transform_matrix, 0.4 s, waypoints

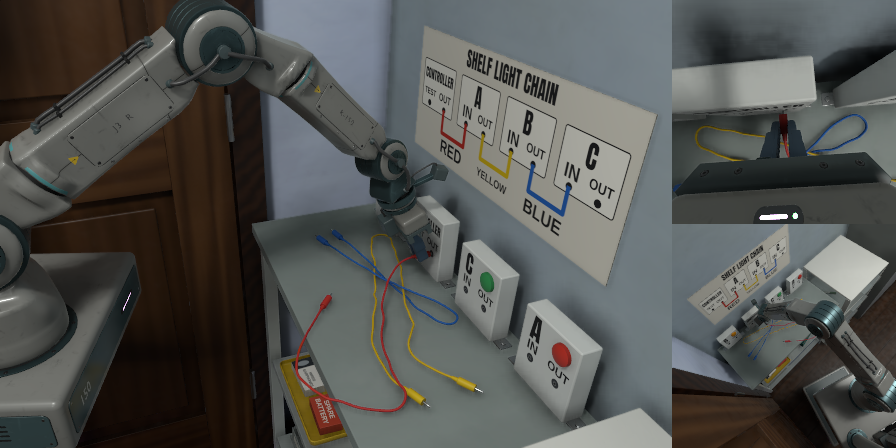R 680 273 60, 38 12 -92, 30 -95 0, 10. Base. Camera 474 -627 637, 4 87 -49, 100 -5 1
matrix: 0.875 0.300 0.381 0.680 0.274 -0.954 0.122 0.273 0.400 -0.002 -0.917 0.060; gripper: 0.010
base: 0.000 0.000 0.000

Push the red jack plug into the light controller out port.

matrix: 0.856 0.303 0.418 0.702 0.271 -0.953 0.135 0.281 0.440 -0.003 -0.898 0.064; gripper: 0.000
